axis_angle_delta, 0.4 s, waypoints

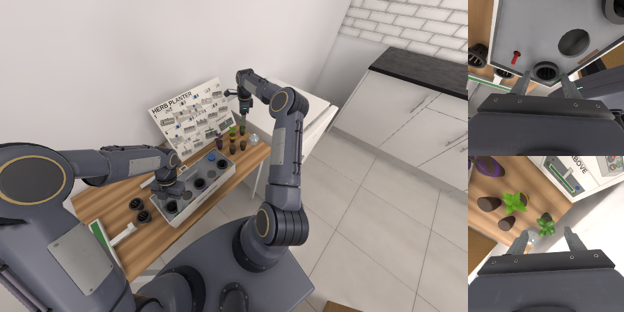R 603 -427 133, 0 0 -100, 86 -50 0, 74. L 338 72 96, -30 28 -91, -68 -73 0, 64. Base. Camera 37 -39 709, 51 -30 -81, -50 -86 0

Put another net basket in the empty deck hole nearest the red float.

right position: 0.0 0.0 0.0
left position: 1.5 3.7 3.2; rotation: -0.49 -0.70 0.51 9.3; gripper: 7.6
base: 0.0 0.0 0.0
